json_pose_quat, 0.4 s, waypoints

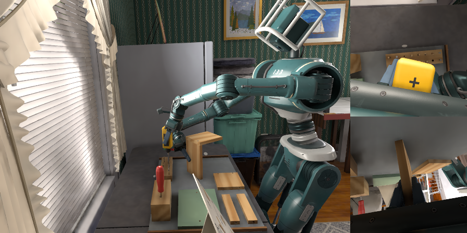R 484 -93 835, -41 70 -59, -86 -51 0, 15. L 601 -87 941, 38 -12 -92, -31 -95 -1, 42. Base. Camera 555 1122 1351, 0 -97 -23, -100 1 -4
{"right": {"position": [0.484, -0.093, 0.835], "rotation": [0.226, -0.773, 0.442, 0.395], "gripper": 0.015}, "left": {"position": [0.601, -0.087, 0.941], "rotation": [0.029, 0.967, -0.156, 0.200], "gripper": 0.042}, "base": [0.000, 0.000, 0.000]}

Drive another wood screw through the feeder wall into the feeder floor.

{"right": {"position": [0.484, -0.093, 0.834], "rotation": [0.226, -0.773, 0.442, 0.396], "gripper": 0.000}, "left": {"position": [0.603, -0.086, 0.940], "rotation": [0.030, 0.967, -0.156, 0.199], "gripper": 0.032}}
